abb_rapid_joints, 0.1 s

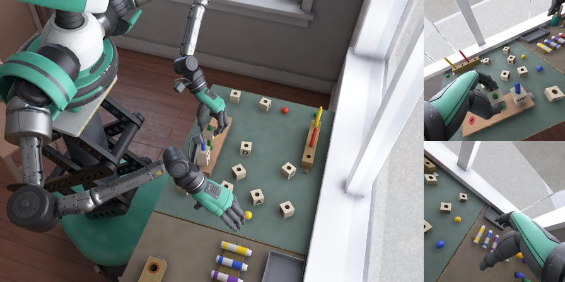R joints 61 61 -50 109 51 -73 41, 562 -267 175, 0 -1 -100, 100 0 0, 96, tips 15 -12 123, 21 106 124, 4 106 125, -13 107 122, -28 104 102. L joints 114 44 -125 131 36 -53 116, 437 42 118, 0 -31 -95, -100 1 0, 29, tips 14 -24 124, 23 -68 125, 7 -68 125, -10 -43 56, -22 -42 51. Torso joints 223. Base. Camera 708 -805 1157, -19 60 -78, 95 31 1
T_ROB_R: MoveAbsJ [60.9,61.3,-50.2,108.8,51.1,-72.5,41.1], vmax, fine, tool0;
T_ROB_R: g_MoveTo 96.0;
T_ROB_R: Set_thumb [15.0,-12.0,123.1];
T_ROB_R: Set_index [21.1,105.7,124.2];
T_ROB_R: Set_middle [4.0,106.3,125.3];
T_ROB_R: Set_ring [-12.5,106.7,121.6];
T_ROB_R: Set_little [-28.1,104.4,102.2];
T_ROB_L: MoveAbsJ [114.0,44.3,-125.2,130.6,36.2,-52.7,115.5], vmax, fine, tool0;
T_ROB_L: g_MoveTo 29.4;
T_ROB_L: Set_thumb [14.0,-23.5,124.1];
T_ROB_L: Set_index [23.5,-67.8,125.3];
T_ROB_L: Set_middle [6.6,-68.1,125.2];
T_ROB_L: Set_ring [-10.2,-42.6,56.1];
T_ROB_L: Set_little [-21.9,-41.6,50.9];
Set_torso [223.4];
Set_base [0.0,0.0,0.0];

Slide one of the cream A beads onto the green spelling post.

T_ROB_R: MoveAbsJ [60.7,61.3,-50.3,108.7,50.9,-72.3,41.2], vmax, fine, tool0;
T_ROB_L: MoveAbsJ [107.3,43.2,-126.1,127.6,28.4,-52.3,118.6], vmax, fine, tool0;
T_ROB_L: g_MoveTo 15.0;
T_ROB_L: Set_thumb [15.0,-37.6,121.1];
T_ROB_L: Set_index [22.8,-60.6,124.1];
T_ROB_L: Set_middle [6.3,-62.2,123.3];
T_ROB_L: Set_ring [-10.6,-42.1,55.9];
T_ROB_L: Set_little [-21.4,-41.2,51.2];
Set_torso [225.4];
